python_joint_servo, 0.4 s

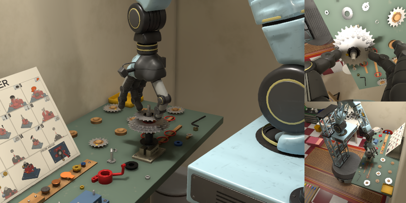R joints -2 18 -12 130 6 32 -3, 529 -75 150, 0 -1 -100, 98 -19 0, 64, tips 0 -45 169, 30 96 176, 0 42 171, -30 94 176. Torso joints 511. Camera -206 791 618, 60 -72 -36, -77 -64 0
arm.servo_j([-0.026, 0.321, -0.202, 2.269, 0.104, 0.563, -0.059])
arm.gripper.move(0.064)
arm.move_thumb(0.000, -0.045, 0.169)
arm.move_index(0.030, 0.096, 0.176)
arm.move_middle(0.000, 0.042, 0.171)
arm.move_ring(-0.030, 0.094, 0.176)
torso.move(0.511)

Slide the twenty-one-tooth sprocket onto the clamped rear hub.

arm.servo_j([-0.019, 0.345, -0.196, 2.275, 0.113, 0.534, -0.068])
arm.gripper.move(0.049)
arm.move_thumb(0.000, -0.034, 0.167)
arm.move_middle(0.000, 0.026, 0.167)
arm.move_ring(-0.030, 0.095, 0.176)
